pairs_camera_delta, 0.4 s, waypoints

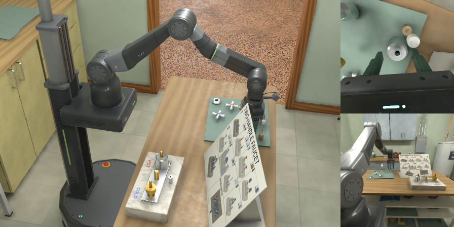R 340 53 1746, 0 80 60, 18 59 -78, 62. Base. Camera 1171, 0 -79 -61

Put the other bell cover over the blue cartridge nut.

position x=+0 y=+24 z=+18 | base forward=+0 left=+0 turn_left=+0.0
